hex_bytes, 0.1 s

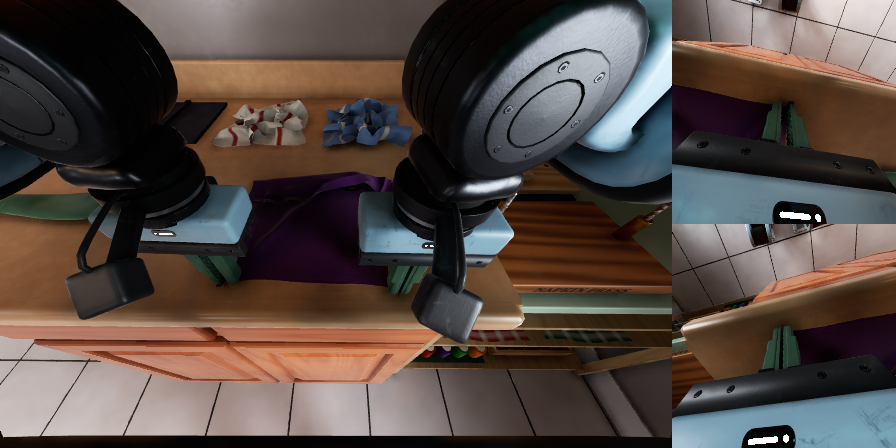R 75 246 125, 0 100 0, -100 0 2, 2. L -137 246 138, 0 100 1, -100 0 4, 9. Base. Head 0 49. Camera 1159, 0 75 66, 100 0 0

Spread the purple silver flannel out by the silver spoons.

800800800800800800F7A8007F87FF800800800F18800800800800800
